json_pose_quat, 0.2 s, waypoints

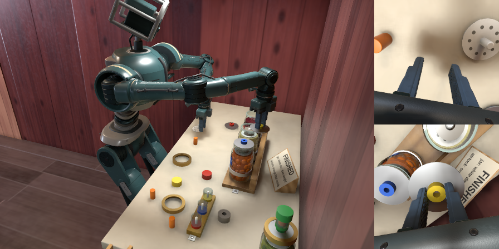R 578 -1 243, 0 1 -100, 50 86 1, 25. L 267 220 56, -1 0 -100, 0 100 0, 38. Base. Camera 642 -1092 791, -29 83 -47, 94 34 2
{"right": {"position": [0.578, -0.001, 0.243], "rotation": [0.000, -0.260, -0.966, -0.005], "gripper": 0.025}, "left": {"position": [0.267, 0.220, 0.056], "rotation": [0.004, 0.000, -1.000, 0.001], "gripper": 0.038}, "base": [0.000, 0.000, 0.000]}

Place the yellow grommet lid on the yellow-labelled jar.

{"right": {"position": [0.577, -0.001, 0.243], "rotation": [0.001, -0.261, -0.965, -0.004], "gripper": 0.023}, "left": {"position": [0.267, 0.220, 0.057], "rotation": [0.000, 0.000, -1.000, 0.000]}, "base": [-0.016, 0.025, 0.000]}
